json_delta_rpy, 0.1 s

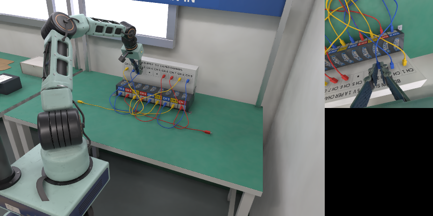R 752 89 171, 50 0 -87, 1 100 0, 11. Base. Camera -406 -434 674, 82 26 -50, 34 -94 6

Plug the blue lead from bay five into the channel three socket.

{"arm": {"position": {"x": 3.1, "y": -0.2, "z": 0.0}, "grip": 0.00}}
